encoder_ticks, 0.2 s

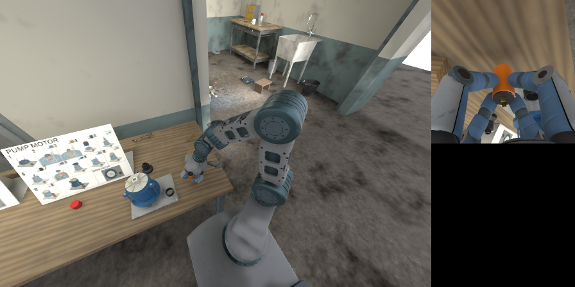R joints 57 -92 5 136 -9 21 -67, 406 98 88, 16 30 -94, -30 92 24, 26, tips 0 -22 157, 23 0 157, 0 23 157, -22 0 157. Torso joints 582. Base. Camera 13 132 733, 62 -27 -74, -39 -92 0
2701,1004,2103,3594,1941,2289,1287,26,0,-22,157,23,0,157,0,23,157,-22,0,157,582,0,0,2048

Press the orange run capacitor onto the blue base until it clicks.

2714,995,2071,3569,1934,2345,1295,11,0,1,143,-11,0,135,0,-12,135,11,0,136,582,0,0,2048
